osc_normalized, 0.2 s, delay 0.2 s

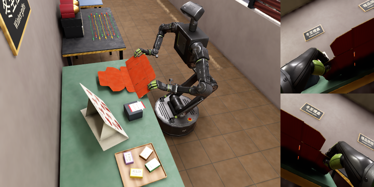R 437 -239 80, 87 23 -43, 44 1 90, 0, tips 16 39 124, 21 53 126, 4 52 125, -13 50 121, -28 50 109. L 434 217 76, 86 -27 -43, -45 0 -89, 0, tips 16 -42 124, 21 -56 126, 4 -56 124, -13 -55 121, -28 -53 109. Base. Camera 867 1430 1198, -20 -70 -68, -97 25 3

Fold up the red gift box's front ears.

[-0.012, 0.004, -0.158, 0.000, -0.233, 0.005, 1.00, 0.008, -0.035, 0.013, 0.002, 0.020, 0.006, 0.000, 0.000, 0.000, 0.000, 0.000, 0.000, 0.000, 0.000, 0.000, 0.000, -0.006, -0.162, -0.002, -0.223, -0.008, 1.00, 0.002, 0.019, 0.006, 0.004, -0.017, 0.005, 0.000, 0.006, 0.000, 0.000, 0.006, 0.001, 0.000, 0.000, 0.000, 0.000, 0.000, 0.000]
